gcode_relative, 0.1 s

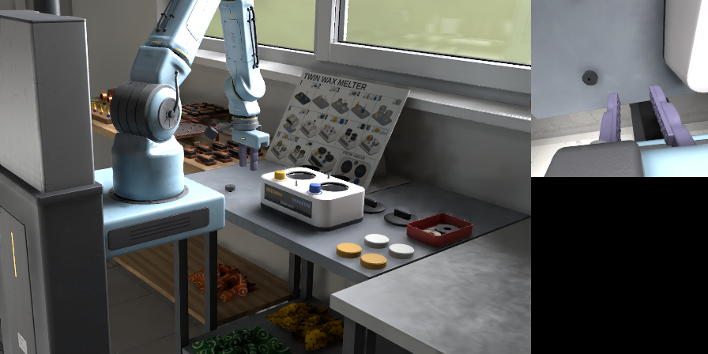R 398 112 93, 0 0 -100, -1 -100 0, 34. Base. Camera -598 -1191 556, 61 74 -29, 78 -63 2

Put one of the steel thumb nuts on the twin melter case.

G91 G1 X-0.4 Y18.7 Z-9.9
